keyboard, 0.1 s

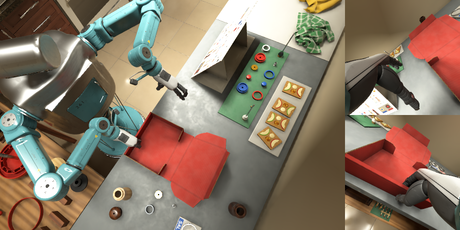R -276 961 236, 8 98 15, 80 2 -60, 6, tips 14 37 124, 20 56 125, 4 59 125. L -84 778 400, 0 100 0, -92 0 39, 96, tips 15 15 122, 21 -108 123, 4 -108 124. Base. Camera 984, -9 93 35, 100 10 0

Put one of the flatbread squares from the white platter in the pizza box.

R> z2 thumb 0 -1 0 index 1 1 0 middle 0 2 0
